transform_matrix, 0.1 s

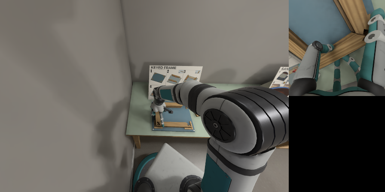R 341 375 42, 2 -3 -100, -60 80 -4, 32, tips 0 -25 146, 108 -35 134, 13 20 146, -13 20 145, -105 -34 136. Base. Camera -1 235 735, 47 37 -80, 62 -78 0
matrix: -0.802 -0.597 0.016 0.341 -0.597 0.802 -0.035 0.375 0.008 -0.038 -0.999 0.042; gripper: 0.032; thumb: 0.000 -0.025 0.146; index: 0.108 -0.035 0.134; middle: 0.013 0.020 0.146; ring: -0.013 0.020 0.145; little: -0.105 -0.034 0.136
base: 0.000 0.000 0.000

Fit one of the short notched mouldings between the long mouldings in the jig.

matrix: -0.802 -0.597 0.017 0.342 -0.597 0.802 -0.034 0.374 0.007 -0.037 -0.999 0.037; gripper: 0.017; thumb: 0.000 -0.014 0.140; middle: 0.010 0.012 0.142; ring: -0.010 0.012 0.142; little: -0.107 -0.035 0.135
